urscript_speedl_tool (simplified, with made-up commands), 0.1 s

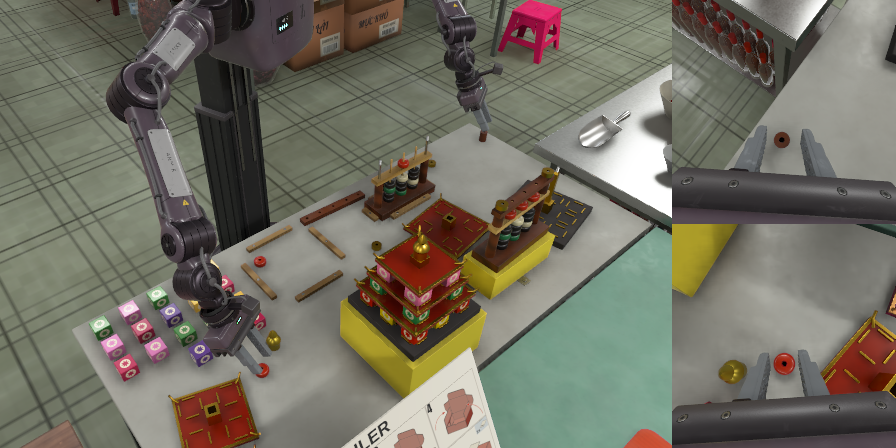R -145 945 653, 46 87 -18, -35 0 -94, 31. L 433 929 1453, 46 87 -17, -35 0 -94, 38. Base. Camera 1812, 0 67 74, 100 0 0

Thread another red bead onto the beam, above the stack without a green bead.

right: speedl(in_tool([-0.007, 0.001, 0.016, 0.00, 0.00, 0.00]), a=5)
right: rq_move(150)
left: speedl(in_tool([0.000, 0.000, 0.000, 0.00, 0.00, 0.00]), a=5)
left: rq_move(166)
set_base([0.000, 0.000, 0.00])
